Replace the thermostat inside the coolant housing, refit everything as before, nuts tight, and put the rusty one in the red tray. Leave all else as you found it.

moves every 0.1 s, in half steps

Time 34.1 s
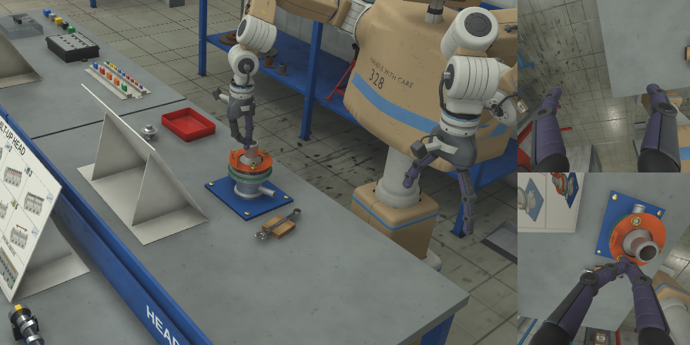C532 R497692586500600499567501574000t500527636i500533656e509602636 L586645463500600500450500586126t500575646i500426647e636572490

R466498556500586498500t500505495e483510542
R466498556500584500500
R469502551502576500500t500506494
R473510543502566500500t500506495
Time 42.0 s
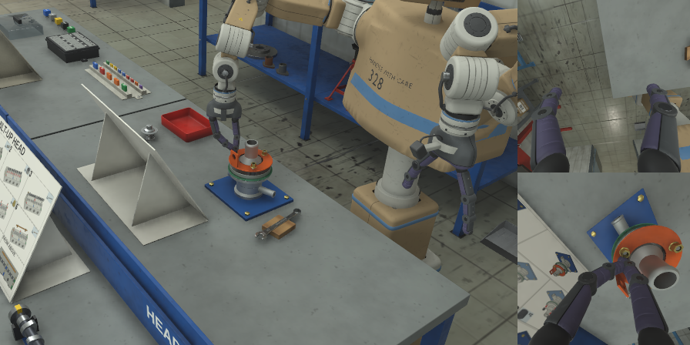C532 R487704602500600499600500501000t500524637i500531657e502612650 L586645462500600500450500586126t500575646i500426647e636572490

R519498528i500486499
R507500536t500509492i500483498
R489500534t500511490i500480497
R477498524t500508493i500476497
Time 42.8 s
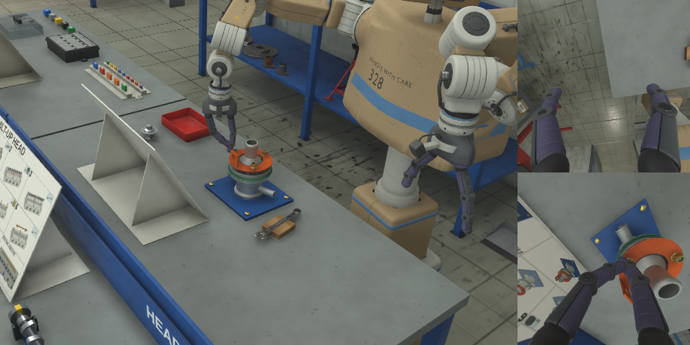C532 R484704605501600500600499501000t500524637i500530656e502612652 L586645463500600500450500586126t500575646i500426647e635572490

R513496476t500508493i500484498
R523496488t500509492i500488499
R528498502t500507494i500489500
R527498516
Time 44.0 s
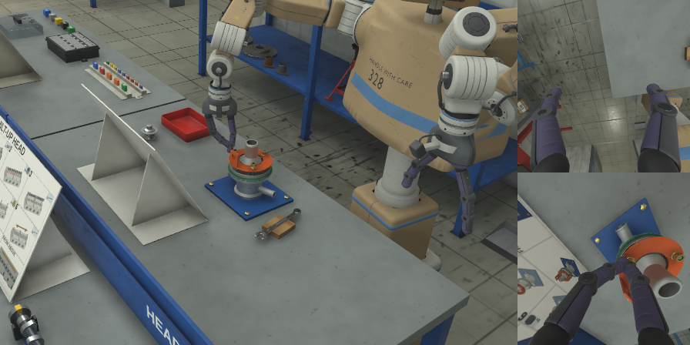C532 R484704605500600500600500501000t500524637i500531656e502613652 L586645463500600500450500586126t500575646i500426647e635572490

R512498480t500508493
R523498488t500507493
R530498502i500488500
R529498516e500494508
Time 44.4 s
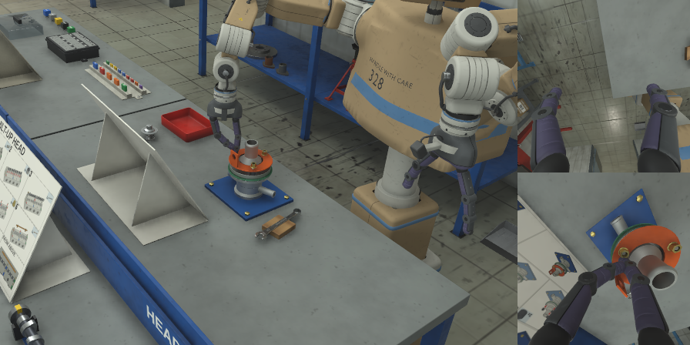C532 R488704602500600499600500501000t500525636i500533657e502613650 L586645462500600500450500586126t500575646i500426647e636572490

R521498529t500508493i500484499
R513498537t500507494
R505498527i500483498
Rt500508493i500485498
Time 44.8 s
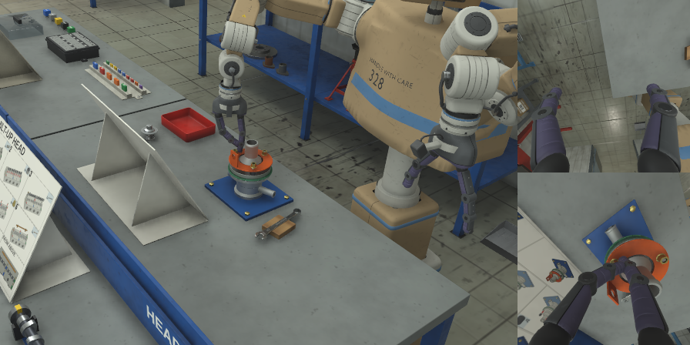C532 R490704607500600499600500501000t500525637i500532657e502612655 L586645463500600500450500586126t500575646i500426647e636572491

Ri500485498
Ri500484498
R504498503t500510492i500487499
Rt500507495i500484497
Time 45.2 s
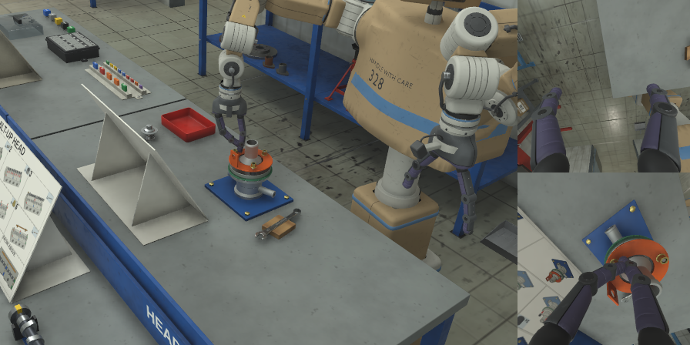C532 R490704607500600500600500501000t500526636i500533656e502612655 L586645463500600500450500586126t500575646i500426647e636572491

R502488502i500486498
R502470502t500507495i500486498
R504448503500502500500t500505496
R507432504500508500500t500505495i500486499e512454502
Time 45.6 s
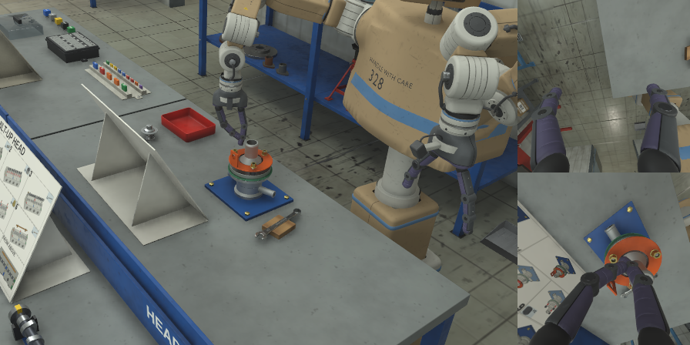C532 R490697607500600500600500500000t500527636i500533656e502609656 L586645463500600500450500586126t500575646i500426647e636572491

R518436504500518500500t500506494e514450503
R531460506500532500500i500486500e511466504
R545482509500546500500e509476504
R555492511500558498500i500485499
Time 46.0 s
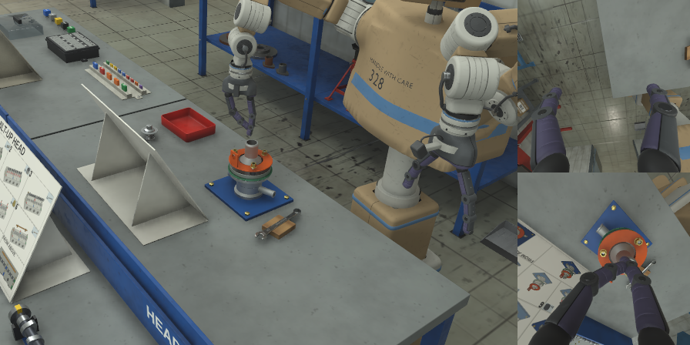C532 R497689608499600499596501473000t500526636i500534657e505600658 L586645463500600500450500586126t500575646i500426647e636572490

R553502509500560498500t500506495i500482498
R543516509500550498500i500485498
R531536506500534500500t500507494
R517558506500518500500
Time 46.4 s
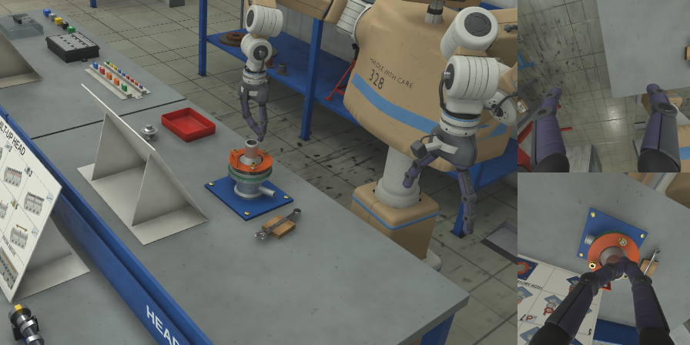C532 R505695609499600500583501445000t500526636i500533656e504602659 L586645463500600500450500586126t500575646i500426647e635572490

R507566504t500505496
R504550503
R509530504
R525512507
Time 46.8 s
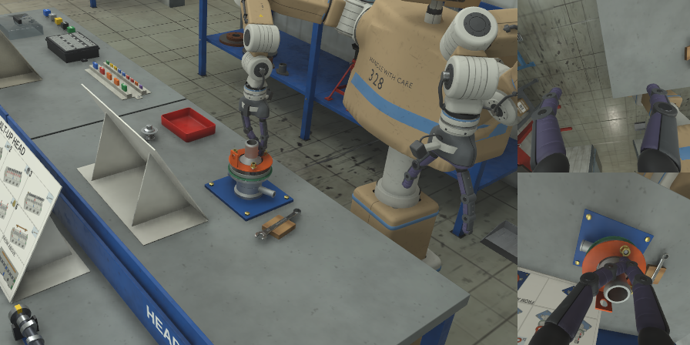C532 R507705610500600500583500444000t500526637i500533656e502610657 L586645463500600500450500586126t500575646i500426647e636572490

R530500512t500505495i500486499e502494500
R526496522e503492507
R518498532i500484499
R503498535i500475497
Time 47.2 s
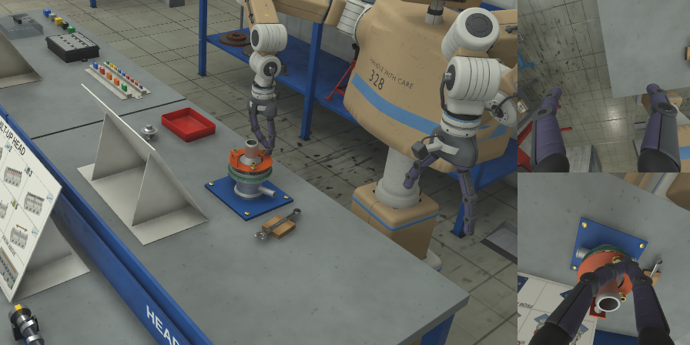C532 R512705613500600499583500444000t500527636i500535656e502609659 L587645462500600500450500586126t500575646i500426647e636572490

R486498530i500476498
R472498517i500474497
R469496500i500482498
R477496485t500506495i500482497
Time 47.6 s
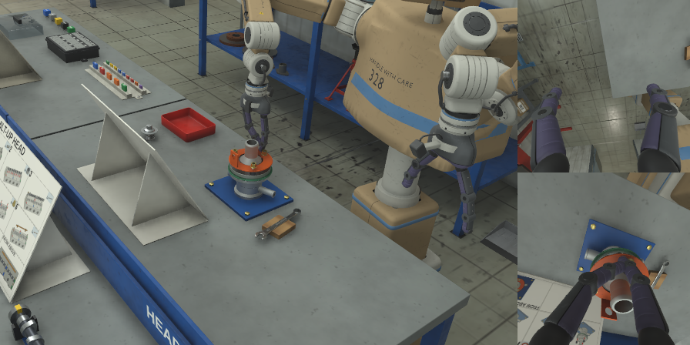C532 R506705615500600500583500444000t500525637i500531656e502609663 L586645463500600500450500586126t500575646i500426647e635572491

R490496478t500508493i500487499
R505496476i500488499
R516496481
R527498489i500488500
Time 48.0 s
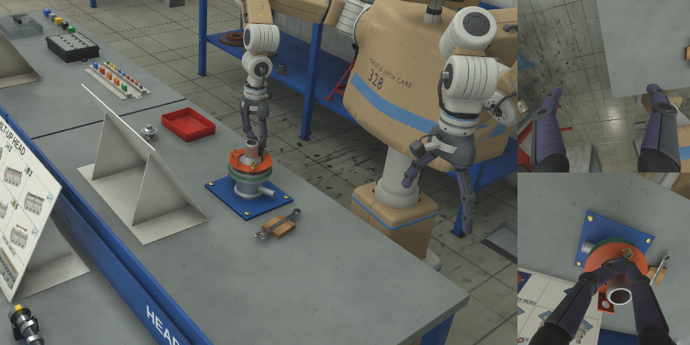C532 R506704610499600500582501443000t500525637i500531656e502609658 L586645463500600500450500586126t500575646i500426647e636572490

R532498504t500507493i500487500
R531498519i500488500
R520498531i500484499
R503498535i500479498
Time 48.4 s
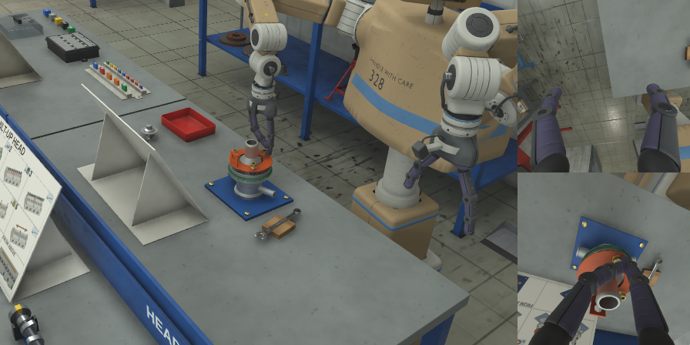C532 R511704613499600499583500444000t500526636i500536657e502609659 L587645463500600500450500586126t500575646i500426647e636572490

R486500530i500476497
R474500519i500473496
R471498502t500507495i500472495
R475496485t500508493i500473495
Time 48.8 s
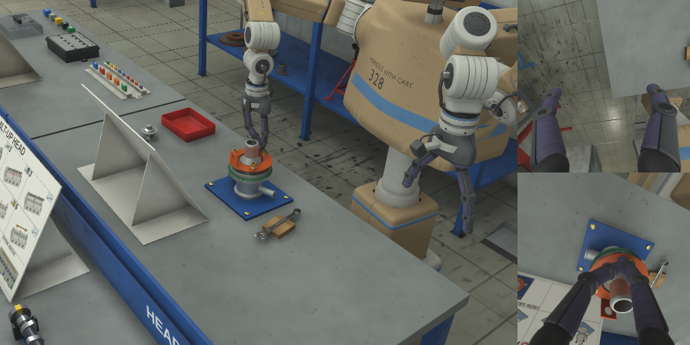C532 R506705615500600500583500444000t500524637i500530656e502610663 L586645463500600500450500586126t500575646i500426647e635572491

R490496478t500509492i500483497
R505496476i500485498
R516496483t500511490i500489500
R527498489t500509492
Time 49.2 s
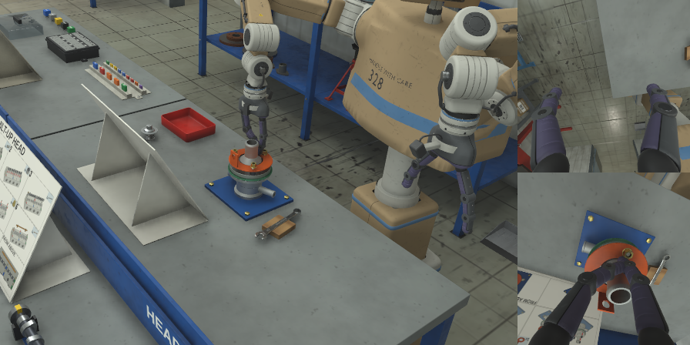C532 R506704610499600500582501443000t500524637i500531657e502610658 L586645463500600500450500586126t500575646i500426647e636572490

R532498502t500509491i500488500
R531498519t500508492i500484499
R520498531t500509492i500480498
R503500537t500505496i500477497e502494521
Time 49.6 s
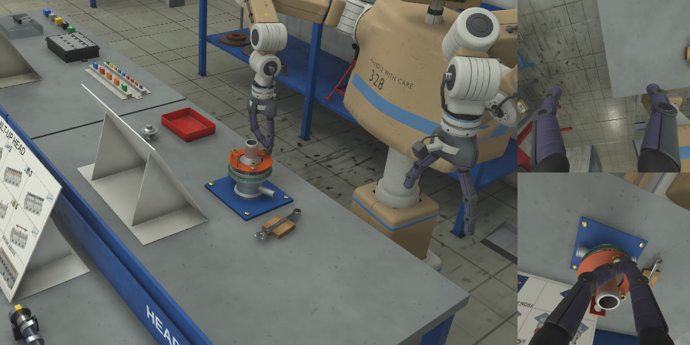C532 R511704613499600499583500444000t500525636i500535657e502610660 L587645462500600500450500586126t500575646i500426647e636572490

R485500532t500507495i500474496e500498522
R472498519t500507494i500471496e499502514
R471498500t500509493i500472495
R478498485t500508493i500484498
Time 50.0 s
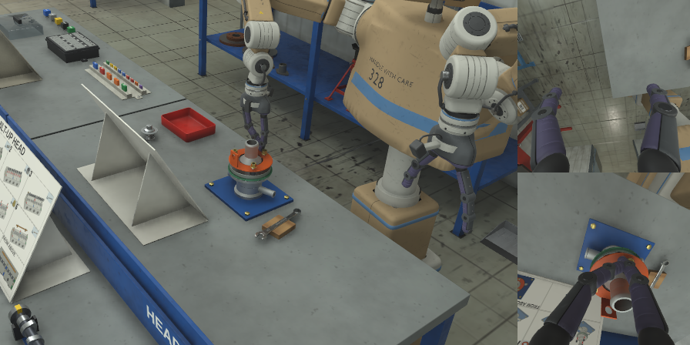C532 R506704615500600500583500444000t500524637i500530657e502610663 L586645463500600500450500586126t500575646i500426647e635572490

R492496478t500509492i500485498
R505496476t500507493i500486499
R512498482t500508493i500486499
Rt500508492i500489500
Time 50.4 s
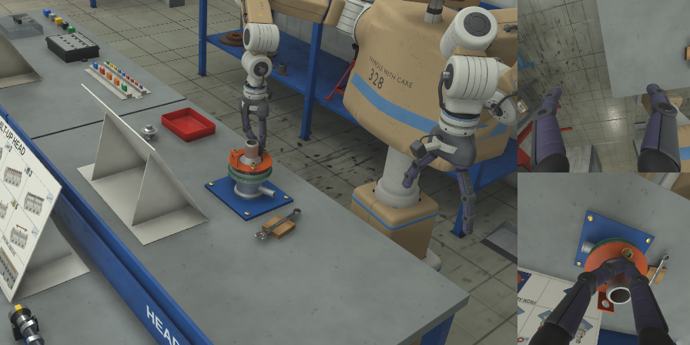C532 R506704611499600500583500443000t500524637i500530657e502610658 L586645463500600500450500586126t500575646i500426647e636572490

Rt500509491i500488500
R505498503t500507493i500486499
Rt500508493i500485499
Ri500483498
Rt500510492i500487499
Rt500508494i500488499
Rt500509493i500488498
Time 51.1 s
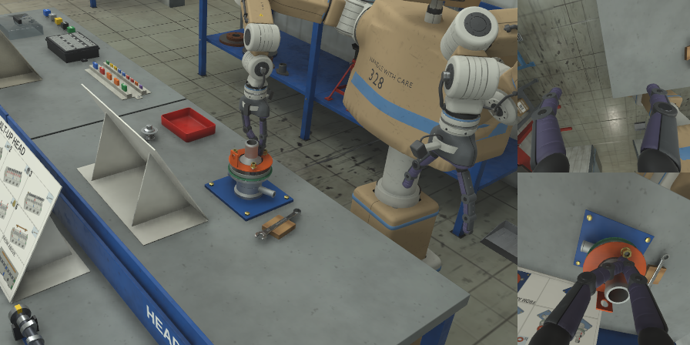C532 R506704610499600500582500443000t500523638i500531657e502610658 L586645463500600500450500586126t500575646i500426647e636572490

R509498504t500508494i500488498
R522498502i500487498
R529496508t500509492
R529498520t500509493
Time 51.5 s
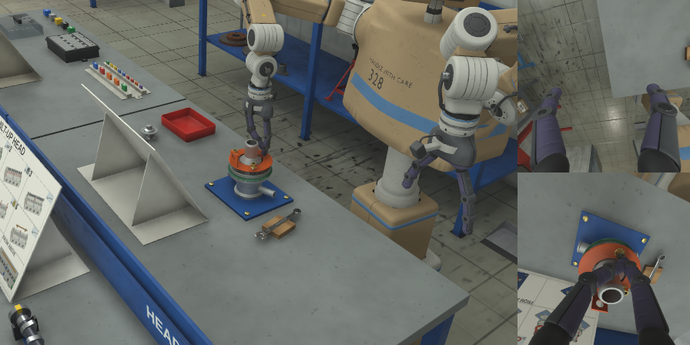C532 R509704610499600499582500443000t500525636i500533656e502609658 L586645462500600500450500586126t500575646i500426647e636572490

R518498532t500509493i500484499
R503498537i500479498
R488500530t500505495i500475497
R474500517t500505495i500470496
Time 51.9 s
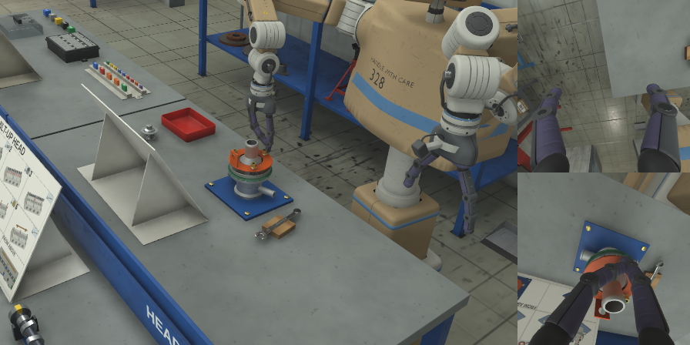C532 R510704616500600500583500444000t500526636i500534657e502610662 L587645463500600500450500586126t500575646i500426647e636572490

R471498502i500470495
R475496485t500507494i500476497
R491498476t500507494i500485498
R505498476t500508492i500487499e502494472
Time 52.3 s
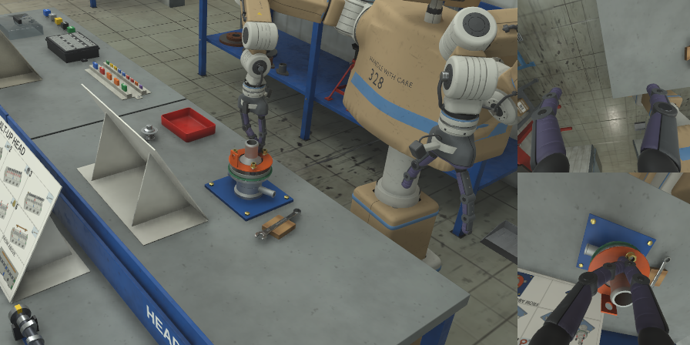C532 R505704612500600500583500444000t500524637i500530656e502610661 L586645463500600500450500586126t500575646i500426647e635572490

R518496481t500508493i500488500
R529496490t500508493i500489500
R532498504i500485499
R529498520t500509492i500485499
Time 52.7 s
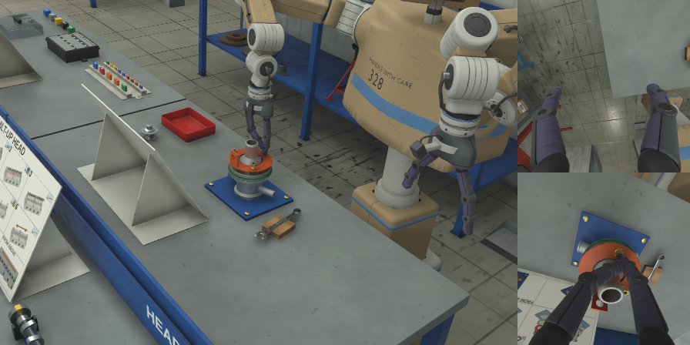C532 R510704610499600499582500443000t500524637i500533657e502609658 L586645462500600500450500586126t500575646i500426647e636572490

R518500532i500483498
R501500537i500479498
R486500530t500508493i500476497
R474498517t500506495i500472496
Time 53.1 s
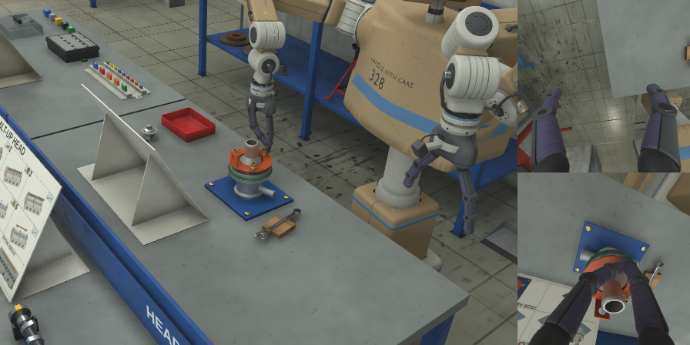C532 R510704616500600500583500444000t500525636i500533657e502609662 L587645463500600500450500586126t500575646i500426647e636572490

R471498500i500470495
R475496485t500507494i500478497
R489496475i500481497
R505496476i500487499
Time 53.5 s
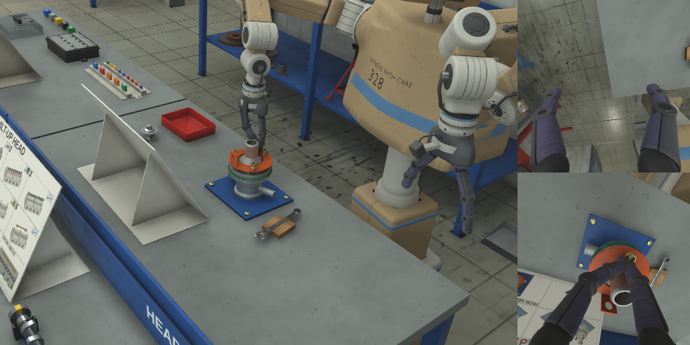C532 R505704612500600500583500444000t500524638i500530656e502610661 L586645463500600500450500586126t500575646i500426647e635572490

R518496483t500508492i500488499
R529498490t500509491i500489500
R532498504t500507493i500489500
R529498518t500508493i500485499
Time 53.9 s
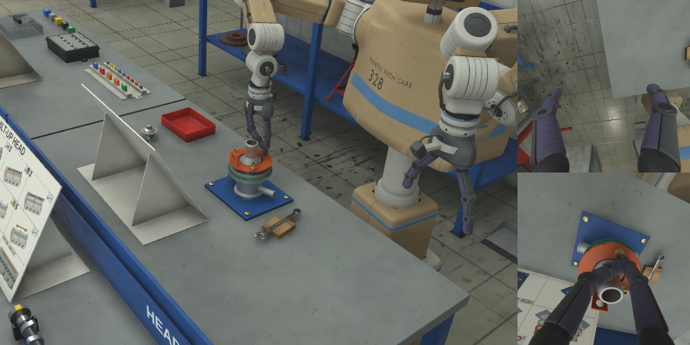C532 R510704610499600499582500443000t500525636i500534657e502609658 L586645462500600500450500586126t500575646i500426647e636572490

R518498530
R501500535i500480498
R484500527t500508493i500477497
R474498515t500508494i500475496
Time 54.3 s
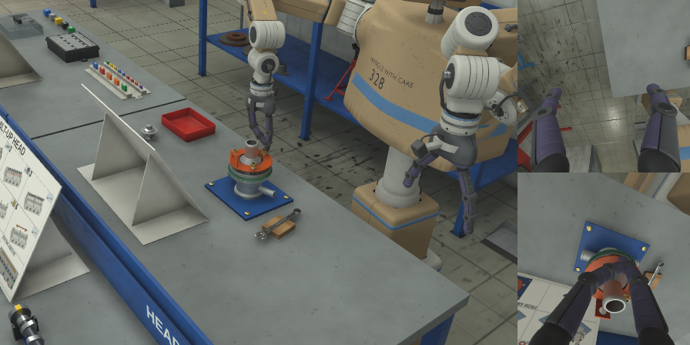C532 R510704616500600500583500444000t500524637i500532657e502610662 L586645463500600500450500586126t500575646i500426647e635572490

R473498501t500507494i500482497
R478498485t500507494i500487498
R492498480t500509492
R505496476t500507494i500488499e502492470
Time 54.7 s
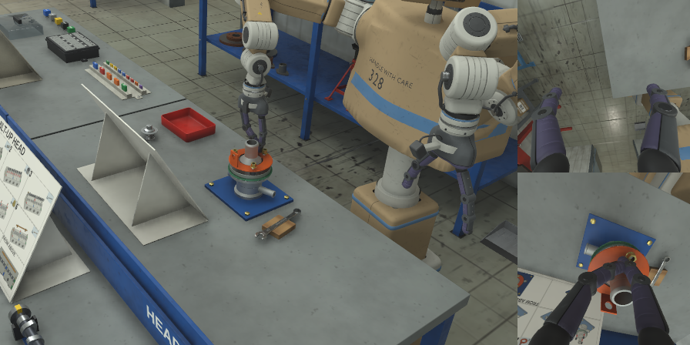C532 R505704612500600500583500444000t500525637i500531656e502610661 L586645463500600500450500586126t500575646i500426647e635572490

R518498483i500488500
R528498491t500507493
R531498506t500508493
R525498519t500508493i500485499
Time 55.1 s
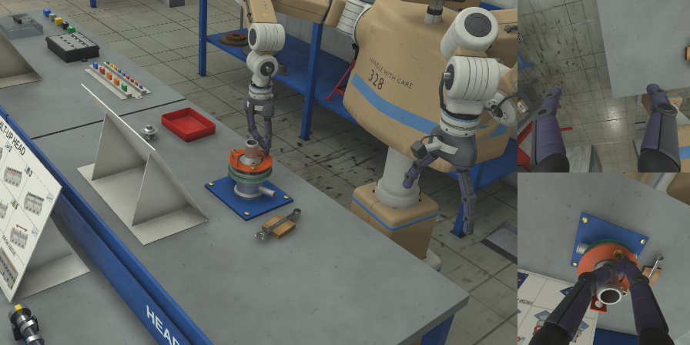C532 R510704610499600499582500443000t500525636i500534657e502609658 L587645462500600500450500586126t500575646i500426647e636572490

R514498529t500508493i500480498
R499498535i500478497
R483500531t500506495i500475497
R471498523i500474496
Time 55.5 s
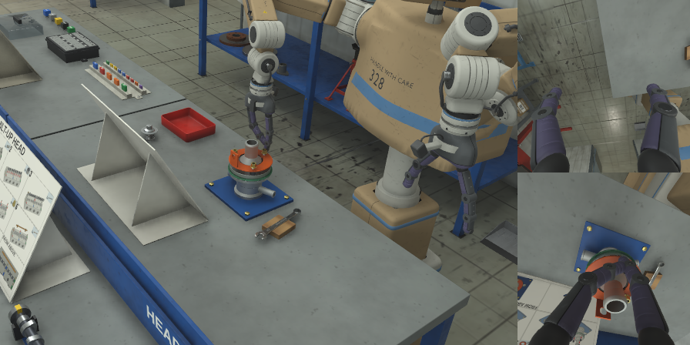C532 R509704616500600500583500444000t500525637i500531657e502609662 L586645463500600500450500586126t500575646i500426647e635572490

R473498513t500508493i500482497
Rt500508494i500487498
Rt500509493
Rt500506496i500487498
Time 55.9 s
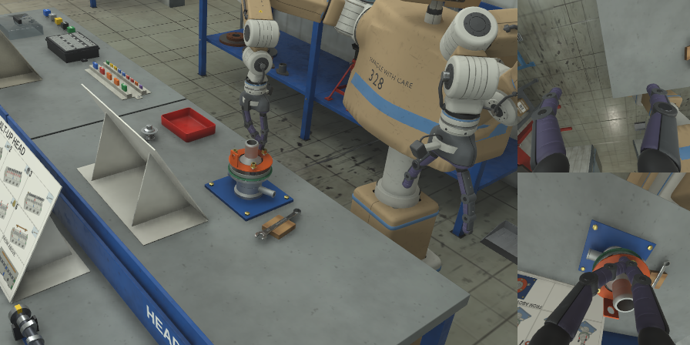C532 R506704617500600500583500444000t500526636i500533656e502609665 L586645463500600500450500586126t500575646i500426647e635572490

Rt500507494
Rt500506495
Rt500506495i500486499
R502498500
Rt500506495
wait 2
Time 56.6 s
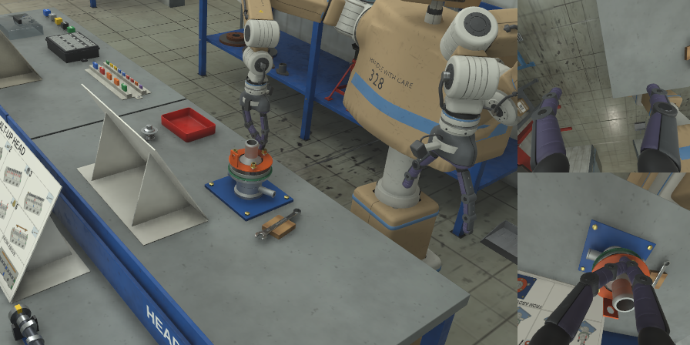C532 R507704617500600500583500444000t500527636i500533656e502609664 L586645463500600500450500586126t500575646i500426647e635572490

R502480500
R502462498500496500500
R502456488500482500500
R502460478500466500500
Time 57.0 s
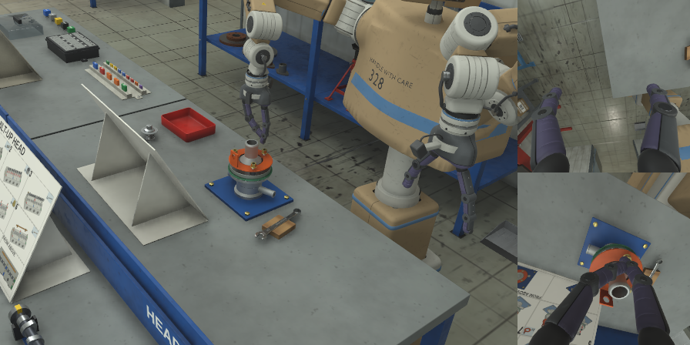C532 R507697615500600500587500451000t500527636i500533656e503606664 L586645463500600500450500586126t500575646i500426647e635572490

R503462464500450500500
R503466456500442500500t500506496i500485498
R505470456500444500500e509474455
R505474464500450500500t500506495e510476461
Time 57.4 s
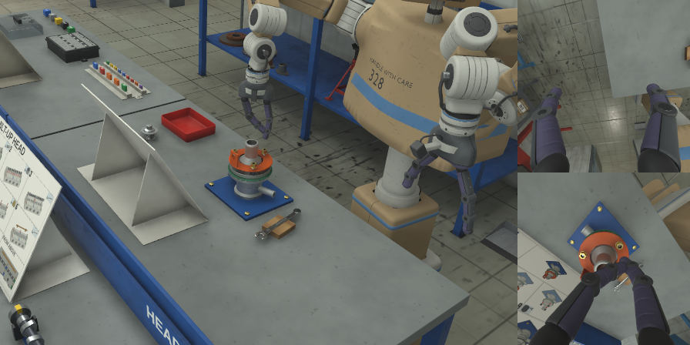C532 R507691606500600500599500488000t500527636i500534656e505601657 L586645463500600500450500586126t500575646i500426647e635572490

R503480476500464500500i500485499
R501486484500476500500i500485499
R502492492500486500500t500505495
Ri500485500
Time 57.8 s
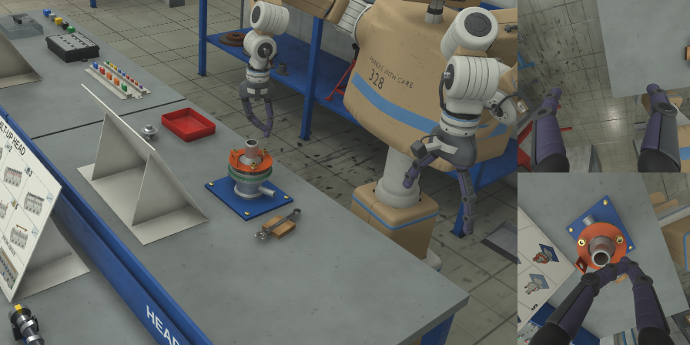C532 R507689602500600500600500504000t500527636i500534656e506598653 L586645463500600500450500586126t500575646i500426647e636572490

Rt500505494
hold
Rt500506494i500482498
Ri500483498
Rt500503498i500487498
Rt500483511i500504500
Rt500451519i500528497
